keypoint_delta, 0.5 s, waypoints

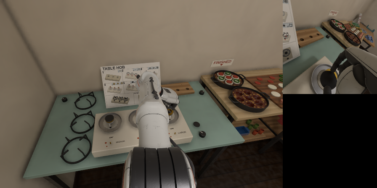R 128 614 560, -4 100 6, 90 1 44, 30, tips 22 32 157, 23 102 159, 9 64 89, -14 61 79, -31 59 73. Base. Camera 762, 0 67 74, 100 0 0

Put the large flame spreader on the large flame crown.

R541501488518500510492499492t500507498i501493498m500500500r500500500l501500501 B500500500
